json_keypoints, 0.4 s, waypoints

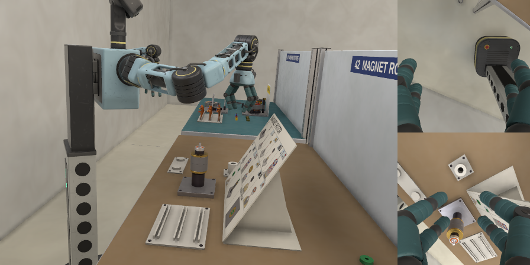R 413 -383 1119, -1 2 -100, 51 -86 -3, 39, tips 18 -28 132, 19 28 131, -19 27 131, -19 -27 131. L 311 350 1076, 0 0 -100, 0 -100 0, 112, tips 19 66 131, 19 -66 131, -19 -66 131, -19 66 131. Base. Camera -248 -1453 1314, 41 88 -23, 91 -41 5
{"right": {"points": [414.3, -385.5, 1238.9, 397.6, -357.4, 1119.8, 427.7, -408.1, 1118.2], "thumb": [18.2, -27.7, 131.7], "index": [18.6, 27.5, 131.4], "middle": [-18.6, 26.8, 131.3], "ring": [-18.6, -26.9, 130.8]}, "left": {"points": [310.6, 349.1, 1196.1, 310.6, 283.7, 1075.9, 310.6, 415.4, 1076.3], "thumb": [18.6, 66.1, 131.0], "index": [18.6, -66.1, 131.1], "middle": [-18.6, -66.1, 131.1], "ring": [-18.6, 66.1, 131.0]}, "base": [0.0, 0.0, 0.000]}

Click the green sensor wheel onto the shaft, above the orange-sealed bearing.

{"right": {"points": [542.8, -423.8, 1282.5, 522.0, -402.9, 1162.5, 563.3, -444.7, 1162.4], "thumb": [18.2, -27.5, 131.6], "index": [18.6, 27.4, 131.4], "middle": [-18.6, 27.1, 131.3]}, "left": {"points": [310.0, 350.6, 1195.8, 309.8, 284.8, 1075.8, 309.8, 416.5, 1075.8]}, "base": [0.0, -1.0, 0.000]}
